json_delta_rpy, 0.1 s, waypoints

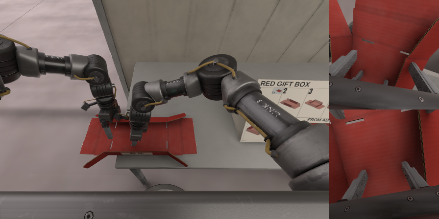R 407 144 817, -1 27 -96, 100 4 0, 72. L 436 237 858, -30 0 -95, 95 -1 -30, 109. Base. Head 0 55. Camera 118 -1 1448, 58 0 -82, 0 -100 0

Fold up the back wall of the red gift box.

{"right": {"position": {"x": 0.9, "y": 0.0, "z": -8.1}, "rotation": {"roll": -0.6, "pitch": -0.1, "yaw": -0.5}}, "left": {"position": {"x": -4.5, "y": 1.3, "z": -12.7}, "rotation": {"roll": -0.1, "pitch": 2.8, "yaw": -0.2}, "grip": 1.00}, "head": {"pan": -0.4, "tilt": -0.1}}
